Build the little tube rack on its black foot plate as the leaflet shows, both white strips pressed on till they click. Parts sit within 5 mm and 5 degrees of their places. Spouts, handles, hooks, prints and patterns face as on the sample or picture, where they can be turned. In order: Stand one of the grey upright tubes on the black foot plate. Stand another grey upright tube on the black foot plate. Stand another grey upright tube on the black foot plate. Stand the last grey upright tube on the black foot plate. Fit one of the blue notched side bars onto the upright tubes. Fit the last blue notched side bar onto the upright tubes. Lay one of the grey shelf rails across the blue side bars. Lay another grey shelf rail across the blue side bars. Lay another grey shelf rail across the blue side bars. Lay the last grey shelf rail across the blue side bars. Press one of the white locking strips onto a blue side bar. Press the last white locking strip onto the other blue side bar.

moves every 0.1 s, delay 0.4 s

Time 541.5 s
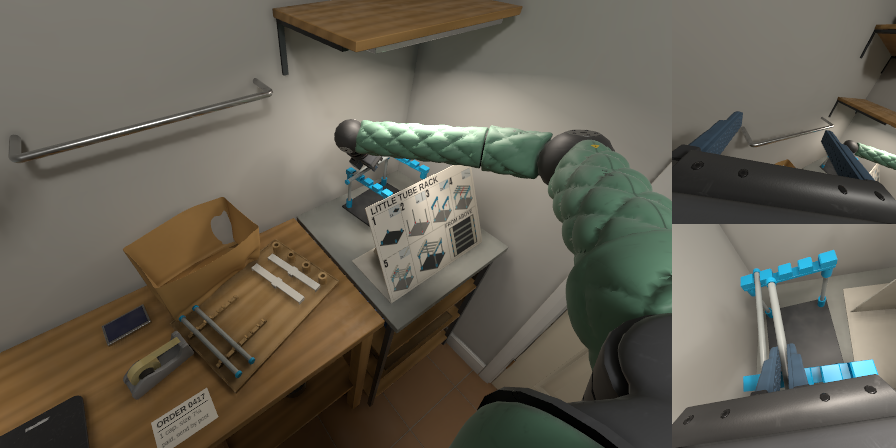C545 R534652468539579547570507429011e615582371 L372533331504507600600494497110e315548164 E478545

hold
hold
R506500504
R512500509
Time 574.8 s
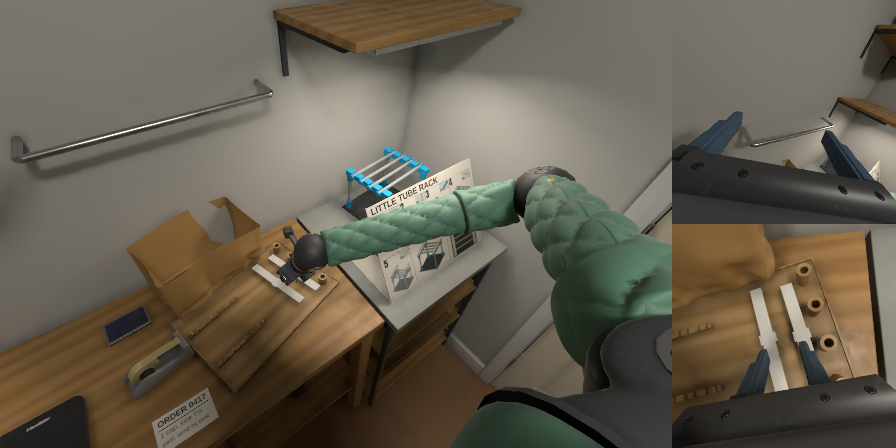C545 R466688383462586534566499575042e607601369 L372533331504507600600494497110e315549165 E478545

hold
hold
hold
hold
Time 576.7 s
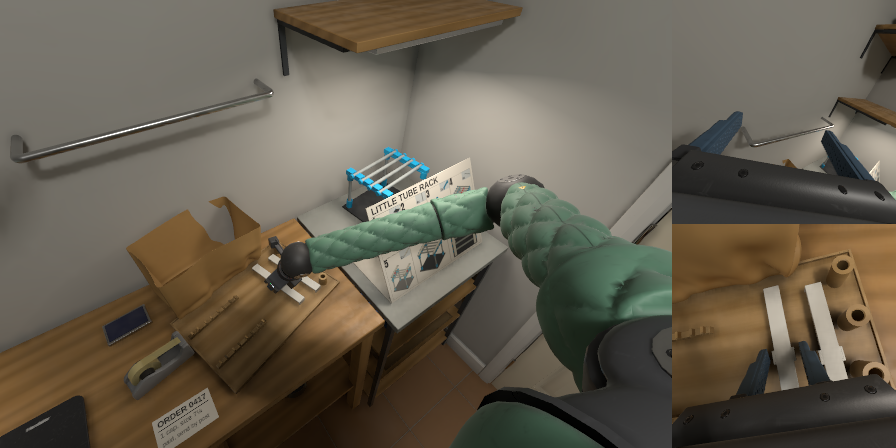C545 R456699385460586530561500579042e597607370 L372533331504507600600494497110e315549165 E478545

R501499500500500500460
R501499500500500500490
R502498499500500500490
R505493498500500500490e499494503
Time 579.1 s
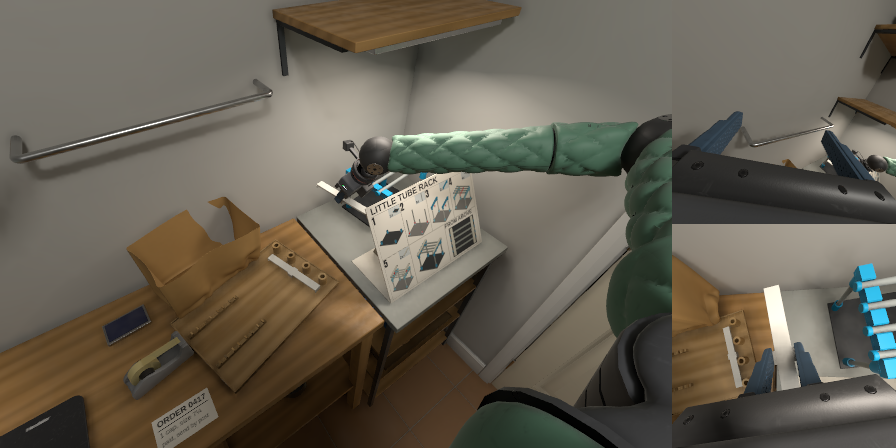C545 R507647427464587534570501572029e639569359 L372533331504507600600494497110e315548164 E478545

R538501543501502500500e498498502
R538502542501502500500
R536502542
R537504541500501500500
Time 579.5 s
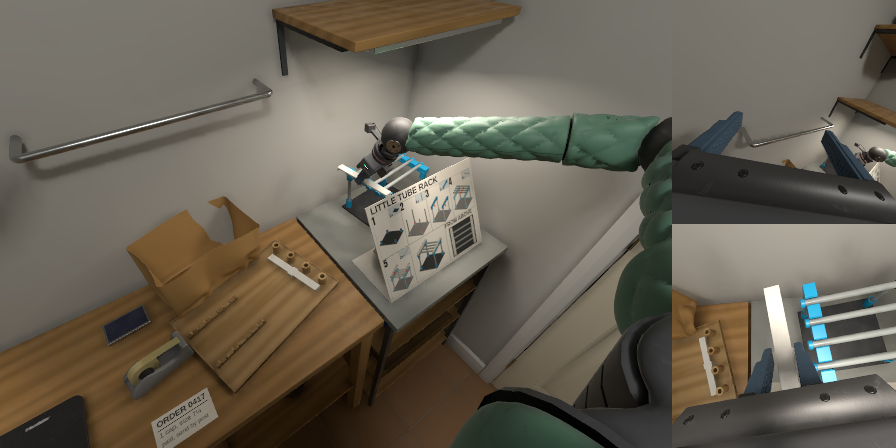C545 R523645445465587535572500570029e643566356 L372533331504507600600494497110e315548164 E478545

R537504542
R536505542501502500500e485505512
R535506540
R533505538
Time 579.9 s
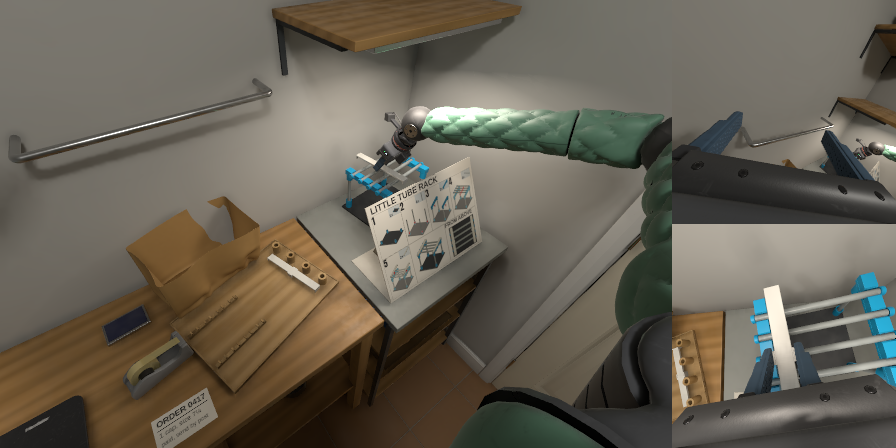C545 R539647463466587536573500568029e643566355 L372533331504507600600494497110e314548164 E478545

R529505532
R520503523
R512501513
R506499505
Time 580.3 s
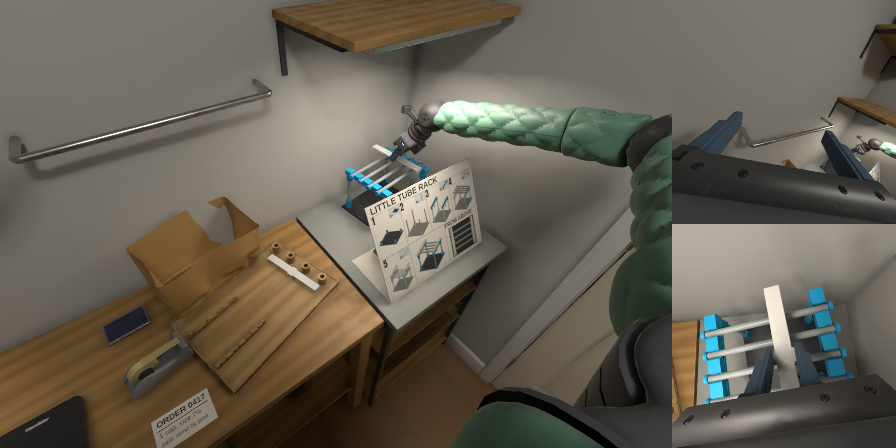C545 R554650481466587537574500567029e640568357 L372533331504507600600494497110e314548164 E478545

hold
hold
hold
hold
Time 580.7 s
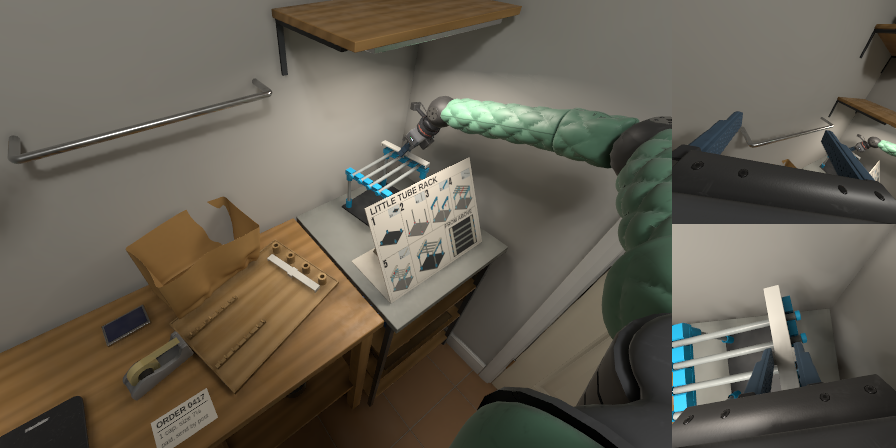C545 R562652490466586537574500567029e636571359 L372533331504507600600494497110e314548164 E478545

hold
hold
R499498498
hold
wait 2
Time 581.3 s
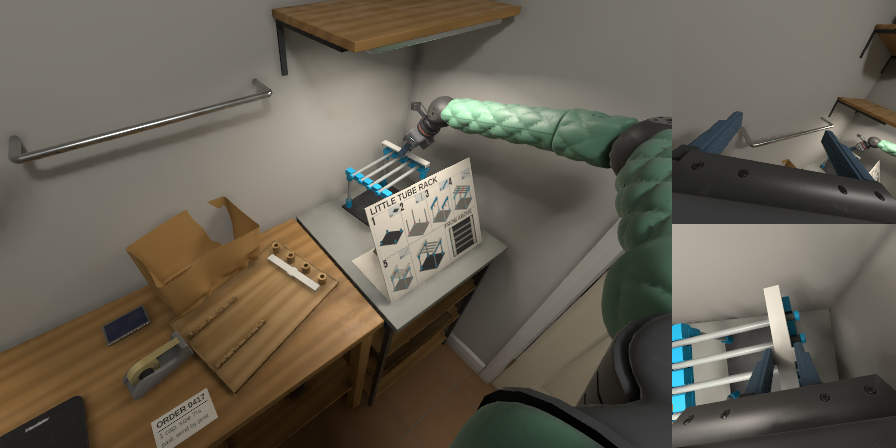C545 R562652490466586537574500567029e636571360 L372533331504507600600494497110e314548164 E478545

R503500503
R507503506
R506507505499500500500
R503508502e487505509
R501509500
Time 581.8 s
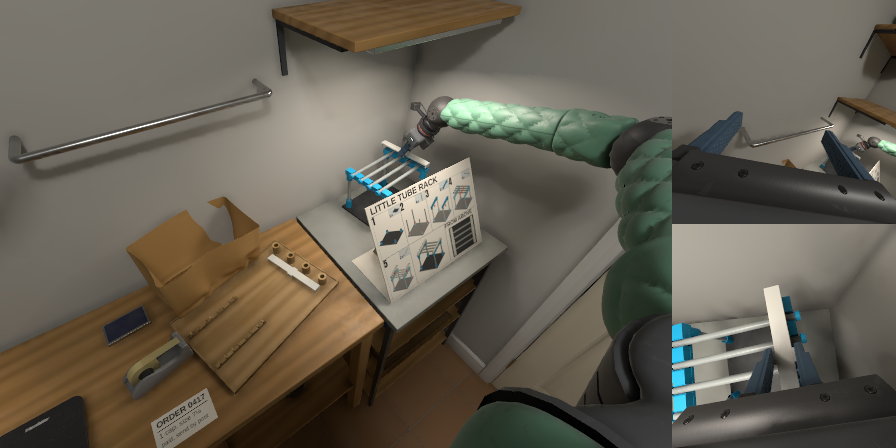C545 R562652490466586537574500567029e636571360 L372533331504507600600494497110e314548164 E478545

R501509499
R501510499
R501509500
R501513500
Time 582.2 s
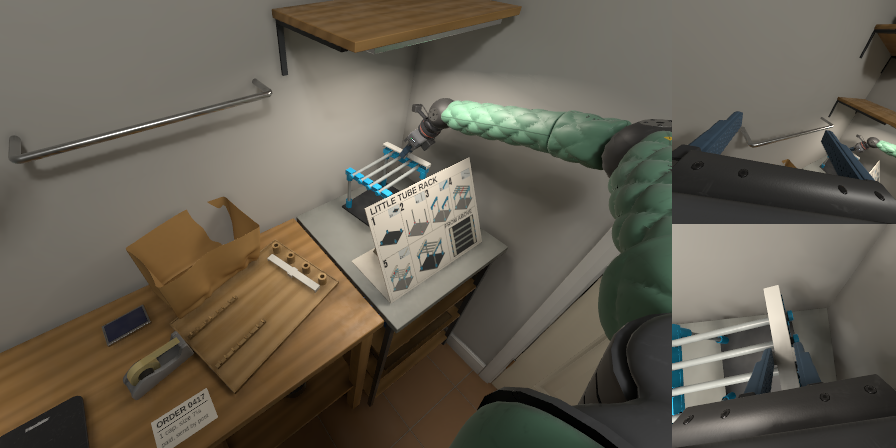C545 R564656492466587536574501567029e634572361 L372533331504507600600494497110e314548164 E478545

R501517501
hold
hold
hold
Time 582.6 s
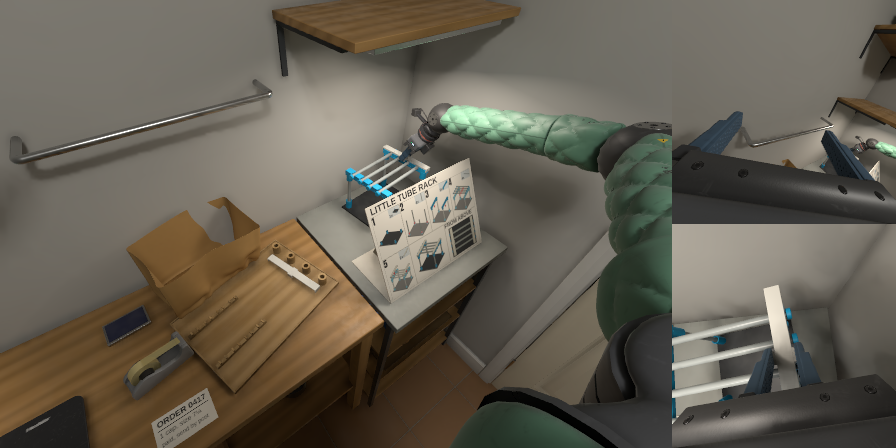C545 R564658493466586537574501567029e633574362 L372533331504507600600494497110e315548164 E478545

hold
hold
R501507498
R500499497500500499513
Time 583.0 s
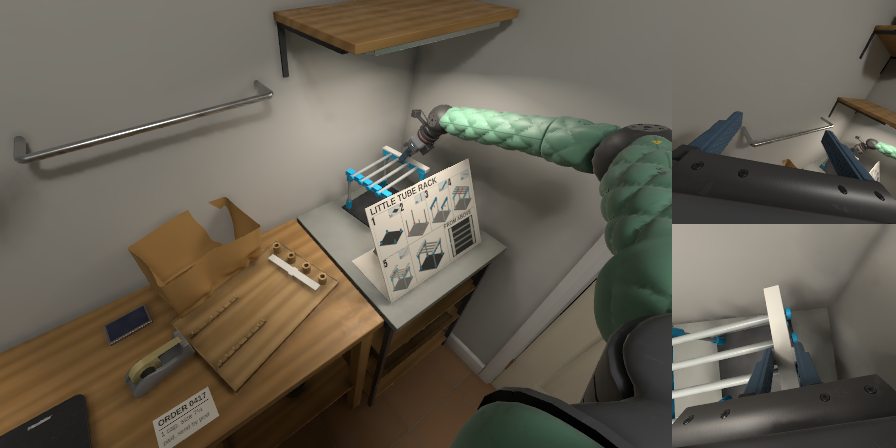C545 R564659495466586537574501567029e633575364 L371534332504507600600494497110e315549167 E478545

R500497497
hold
hold
R501494496
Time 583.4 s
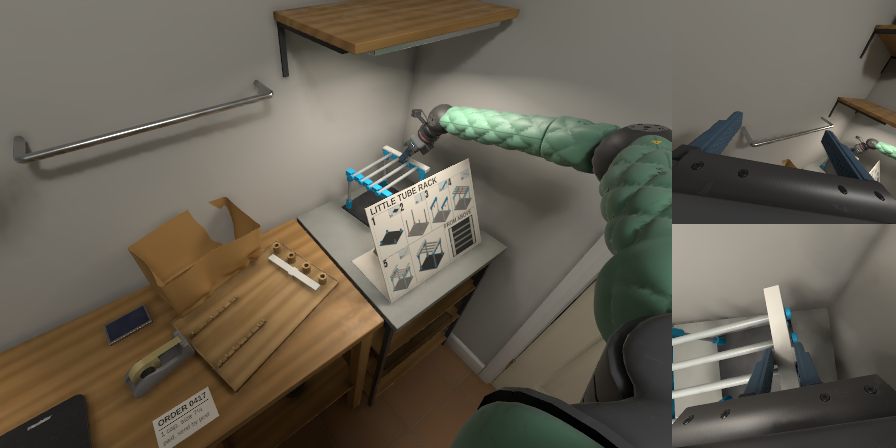C545 R564659494466586537574501567029e633575364 L372534333504507600600494497110e314550167 E478545

R500489497
R499484498
R497481496499499499500e496492504
R493481490
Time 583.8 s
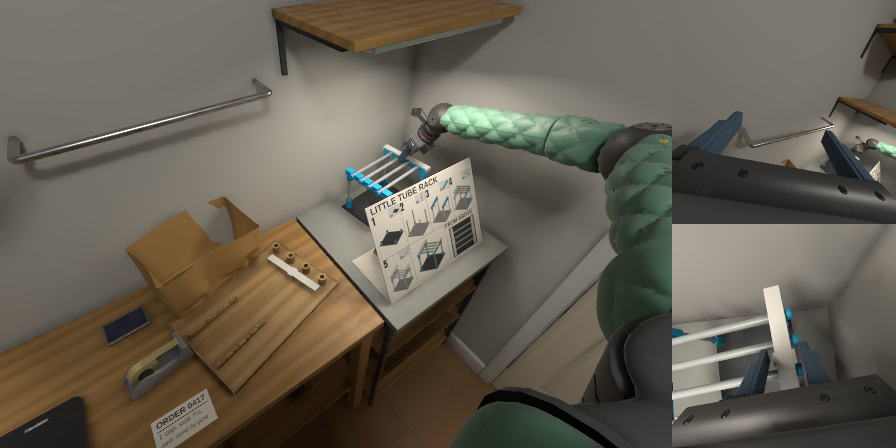C545 R564659492466587537574501567042e634574360 L372533331503507600600494497110e314548163 E478545

R485485478498498498500
R477491465498497497493
R472496457497496496500
R469499453496496496500e500495501
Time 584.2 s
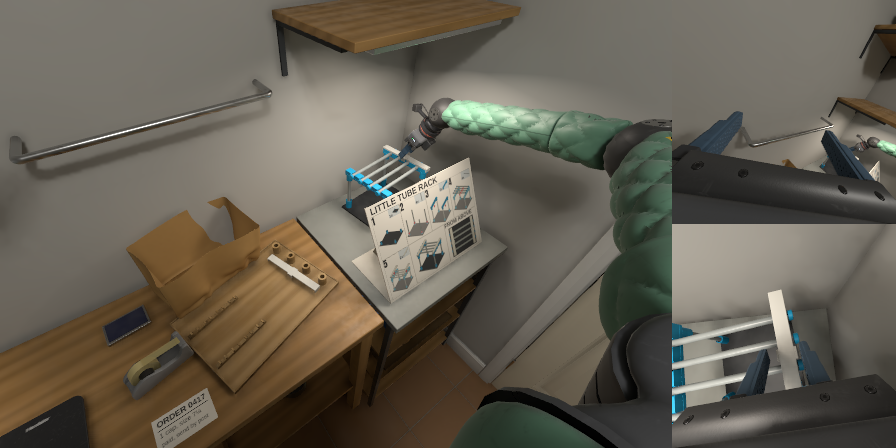C545 R564653492466587536574500567042e635571361 L372533331504507600600494497110e314548164 E478545

R468500455496496496500e498495502
R467501455497497497500e497496503
R467502455497497497500
R468501456497497497500
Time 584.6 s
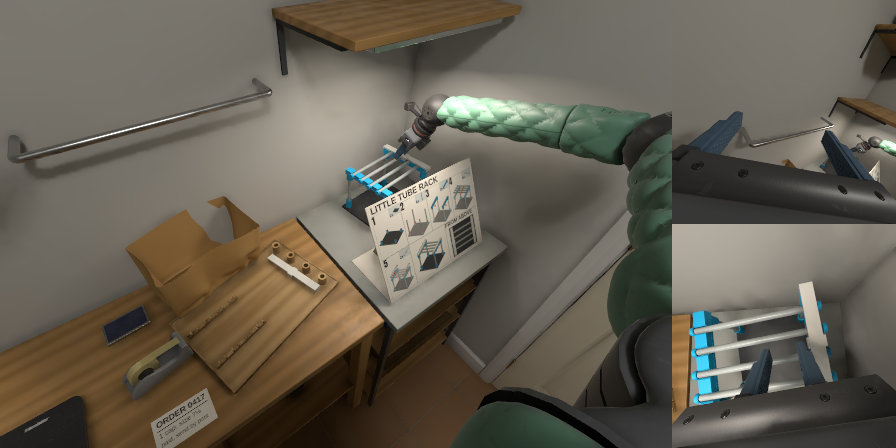C545 R555649479469589532571499570035e640567358 L372533331504507600600494497110e314548164 E478545

R468500456497497498500
R468500456498497498500
R467500455498498498500e491501507
R466500456498498499500e490500508
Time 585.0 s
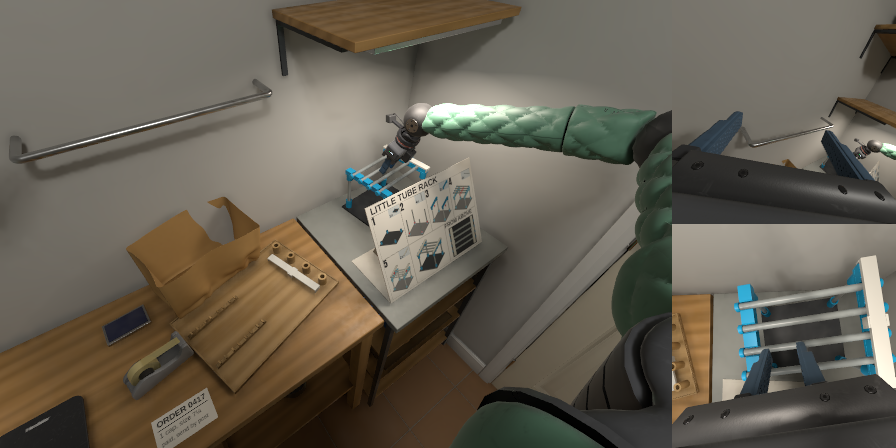C545 R541650460472592527568499573035e641565357 L372533331504507600600494497110e314548164 E478545

R467501457498498499500e487501510
R467503457
R466507458499499499500
R466511460498499499500
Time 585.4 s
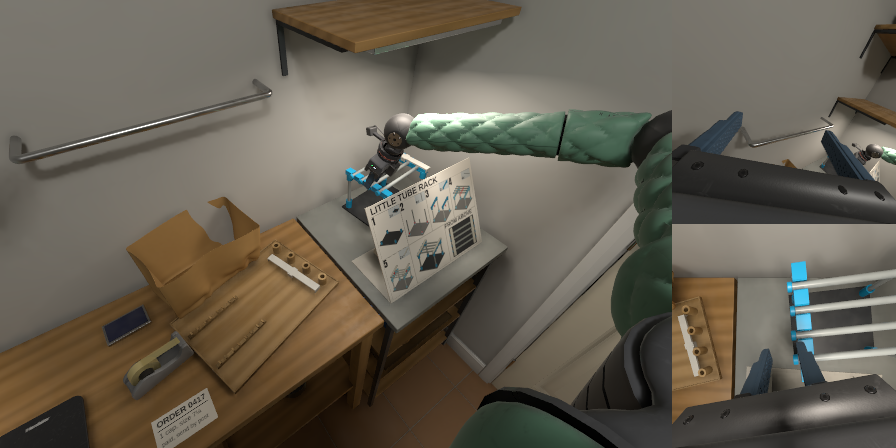C545 R527651442475594523565499576035e640565358 L372533331504507600600494497110e315548164 E478545

R467516462498499499500
R467521463499499499500e473514516
R468525465499499499500e472514516
R468527468e471518515
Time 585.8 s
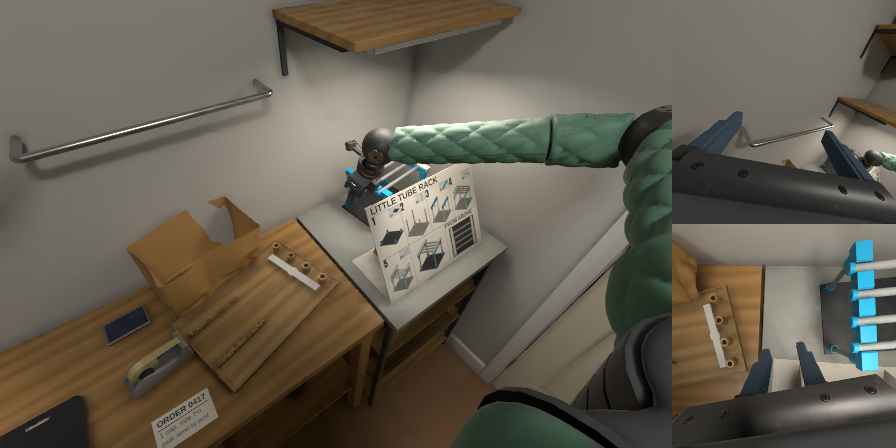C545 R512653424476595521564499577035e636566361 L372533331504507600600494497110e315548164 E478545

R469532468499499500500e467521515
R470534471
R472535474500499499500
R473537475
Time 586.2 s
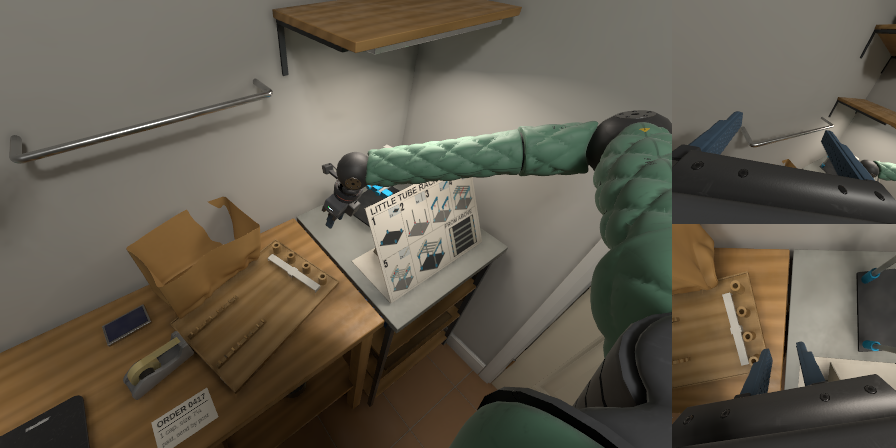C545 R498661409477595519563500578035e627572366 L372533331503507600600494497110e315548164 E478545

R475535477499499500500
R479529481e472521506
R487520487
R493512492
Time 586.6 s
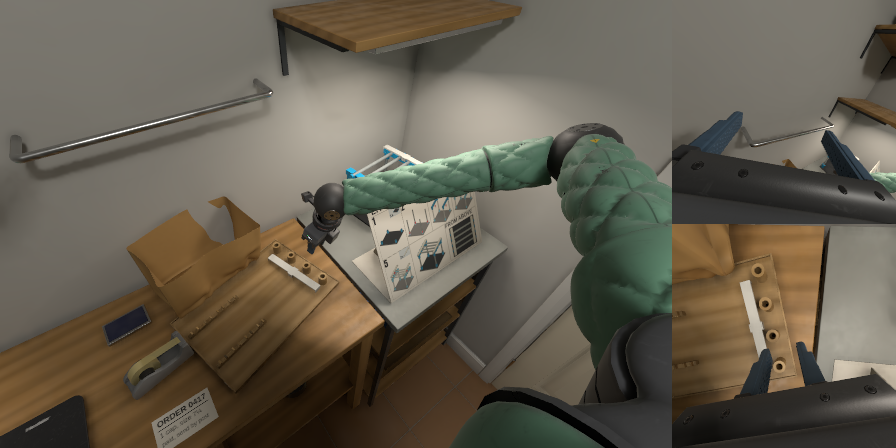C545 R485676397478596518562500579035e615581372 L372533331503507600600494497110e315548164 E478545

R498506495500500500500
hold
hold
hold
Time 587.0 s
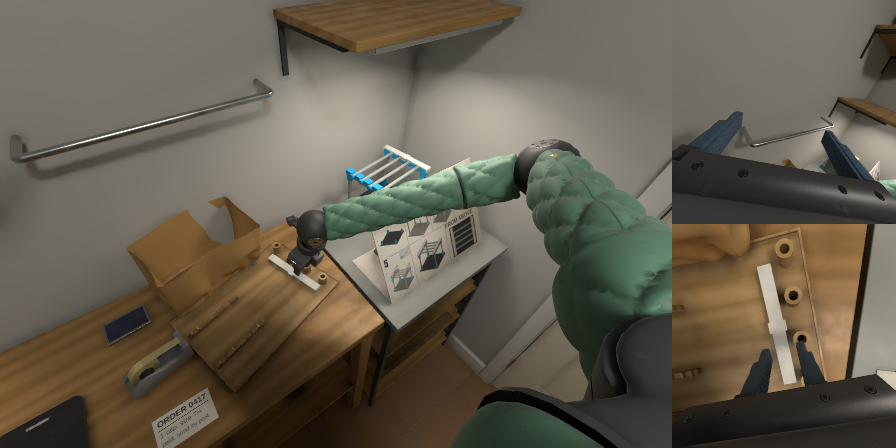C545 R476688390478596517561500579035e606589374 L372533331504507600600494497110e315548164 E478545

hold
hold
R502499500
hold
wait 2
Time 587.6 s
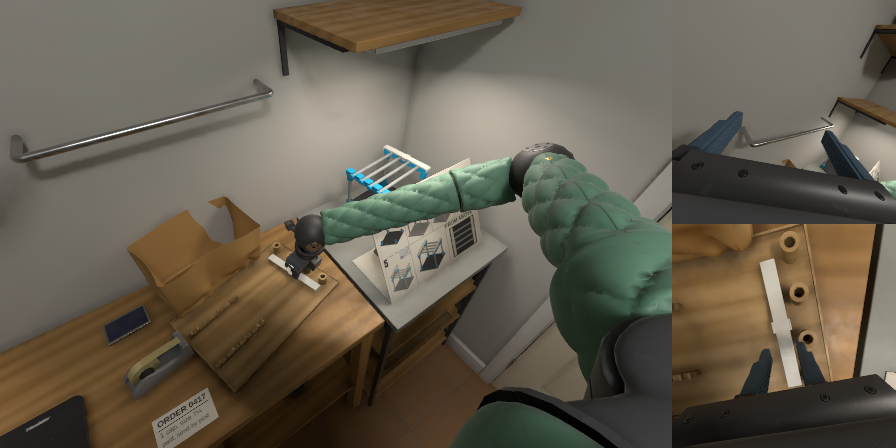C545 R475691388478596517561500579035e604591374 L372533331504507600600494497110e315549165 E478545

R496498503
R491498508
R485501512
R484506513
R488512509
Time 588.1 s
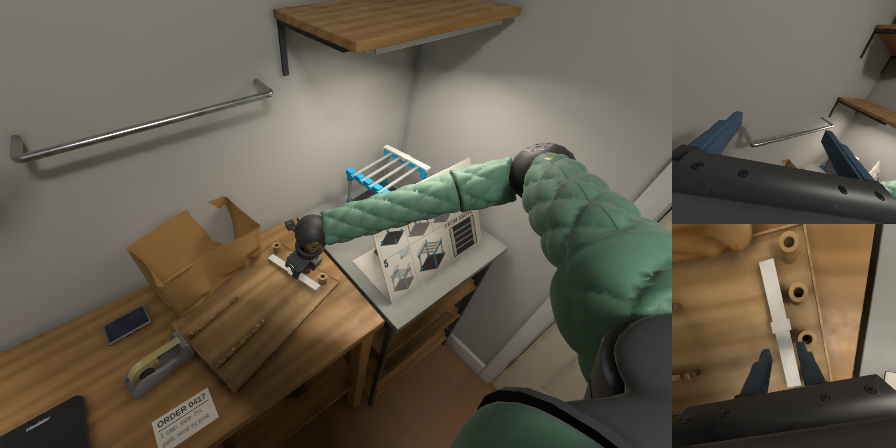C545 R475691388478596517561500579035e604591374 L372533331504507600600494497110e315549165 E478545

R494517505e484507503
R499516502e488508501
R500512501e490508500
R501507499
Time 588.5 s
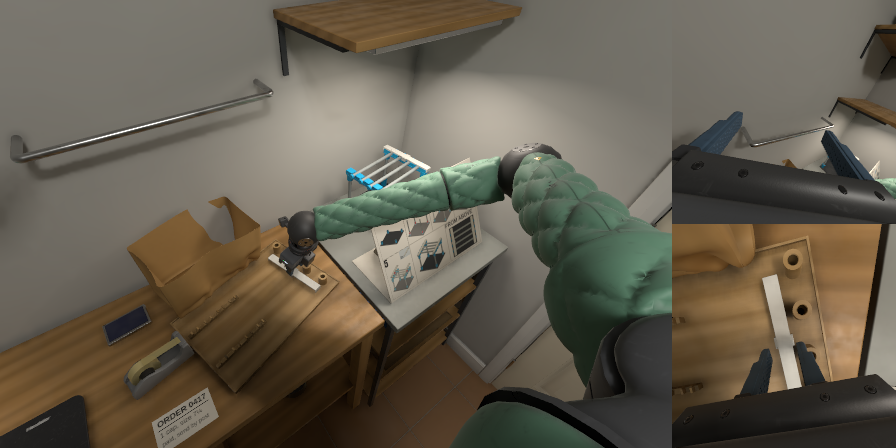C545 R469692393478596517561500579035e599592376 L372533331503507600600494497110e315549165 E478545

R501501499
hold
R501498500500500500465
hold
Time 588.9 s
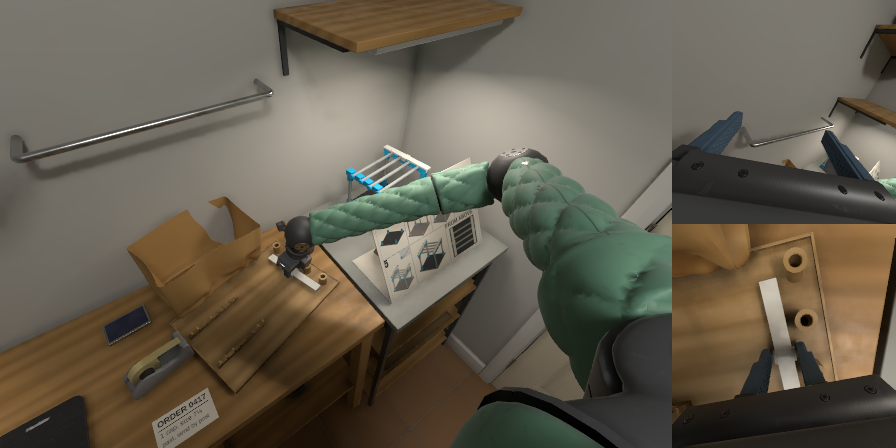C545 R467698395478596517561500579035e595595376 L372533331504507600600494497110e315548164 E478545

hold
hold
R501498499
R501492499
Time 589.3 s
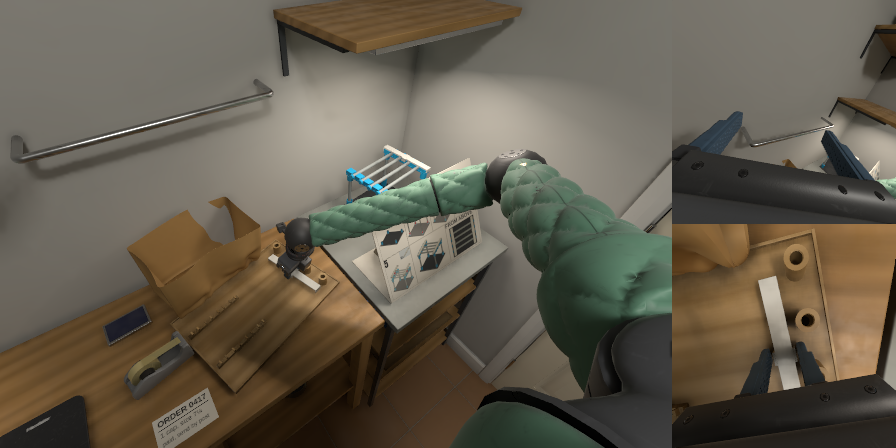C545 R467699395478596517561500579035e595595376 L372533331504507600600494497110e315548164 E478545

R502484500
R504474503
R507466509500501500500
R514463520500502500500e510479503
